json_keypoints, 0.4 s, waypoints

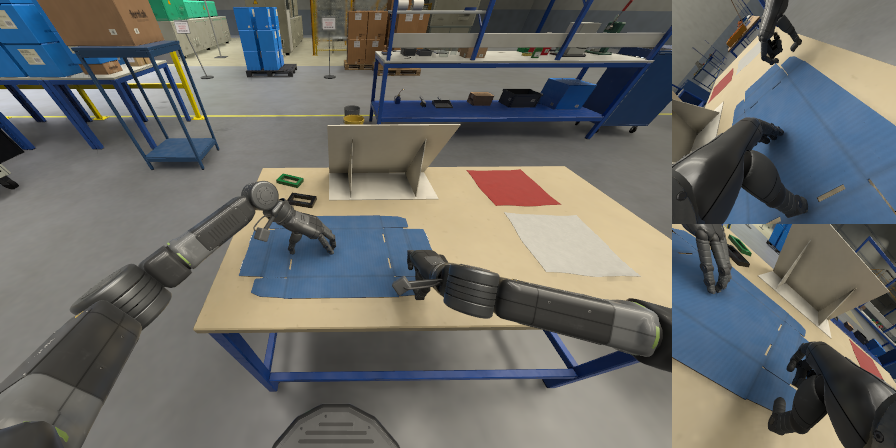R 433 -196 29, 13 1 -99, 99 2 13, 26, tips 16 18 106, 16 76 107, 6 44 74, -10 40 66, -21 39 59. L 540 72 15, 2 -2 -100, -3 100 -2, 96, tips 16 8 123, 21 -106 124, 4 -107 125, -13 -107 122, -28 -104 102. Base. Head 0 39. Camera 120 -1 531, 72 0 -70, 0 -100 0
{"right": {"points": [417.0, -196.7, 147.6, 409.6, -196.4, 25.6, 455.5, -195.4, 31.6], "thumb": [16.4, 18.2, 106.3], "index": [16.3, 75.5, 107.1], "middle": [5.9, 43.6, 74.2], "ring": [-9.9, 40.1, 66.4], "little": [-21.4, 39.5, 59.2]}, "left": {"points": [537.1, 74.1, 135.3, 538.1, 130.0, 14.3, 541.4, 14.0, 16.4], "thumb": [15.7, 8.5, 122.6], "index": [21.1, -105.7, 124.2], "middle": [3.8, -107.2, 125.0], "ring": [-12.5, -106.9, 121.5], "little": [-28.1, -104.4, 102.2]}, "base": [0.0, 0.0, 0.000], "head": [0.000, 0.682]}

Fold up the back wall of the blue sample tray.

{"right": {"points": [440.9, -180.1, 168.5, 427.1, -185.2, 46.2, 480.8, -170.4, 52.3], "thumb": [15.1, 10.5, 114.6], "index": [15.1, 83.3, 115.1], "middle": [5.8, 43.7, 74.2], "ring": [-9.9, 40.1, 66.6], "little": [-21.2, 39.5, 59.1]}, "left": {"points": [527.0, 88.4, 165.8, 522.7, 143.0, 44.3, 537.3, 28.0, 47.4], "thumb": [15.3, 12.4, 123.6], "middle": [4.6, -106.7, 125.7]}, "base": [-0.1, 0.1, 0.000]}
